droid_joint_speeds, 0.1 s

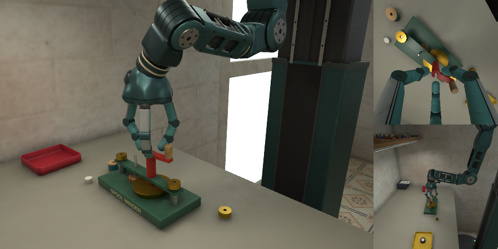R joints -12 1 99 -39 -89 -106, 408 2 125, 0 0 -100, -43 90 0, 31, tips 0 -24 152, 20 12 152, -21 12 152. Torso joints 834. Base. Camera 628 484 340, -51 -80 -31, -84 54 0

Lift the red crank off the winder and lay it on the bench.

[0.00, 0.00, -0.32, -0.01, 0.24, 0.19, 0.79, 0.000, 0.000, 0.000, 0.000, 0.000, 0.000, 0.000, 0.000, 0.000, -0.001, 0.000, 0.000, 0.00]
